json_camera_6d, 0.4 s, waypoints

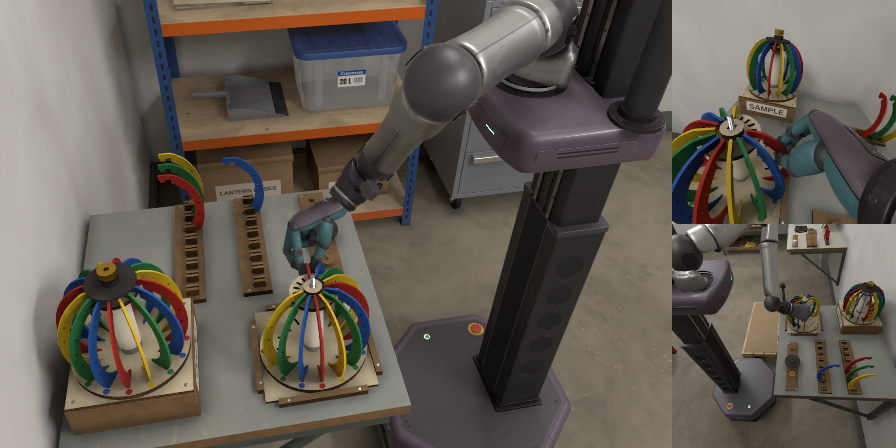R -55 81 1172, -10 97 23, -99 -7 -13, 0, tips 15 40 124, 25 53 126, 6 55 125, -10 38 59, -21 39 55. Base. Camera 991, 1 -74 -67
{"arm": {"position": [-0.055, 0.081, 1.172], "rotation": [0.112, 0.236, -0.965, -0.988, -0.074, -0.133], "gripper": 0.000, "thumb": [0.015, 0.040, 0.124], "index": [0.025, 0.053, 0.126], "middle": [0.006, 0.055, 0.125], "ring": [-0.010, 0.038, 0.059], "little": [-0.021, 0.039, 0.055]}, "base": [0.000, 0.000, 0.000]}

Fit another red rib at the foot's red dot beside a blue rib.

{"arm": {"position": [-0.055, 0.083, 1.173], "rotation": [0.112, 0.237, -0.965, -0.988, -0.073, -0.133], "gripper": 0.001, "thumb": [0.016, 0.052, 0.119], "index": [0.023, 0.046, 0.124], "middle": [0.006, 0.049, 0.122], "ring": [-0.010, 0.038, 0.059], "little": [-0.021, 0.040, 0.056]}, "base": [0.000, 0.000, 0.000]}
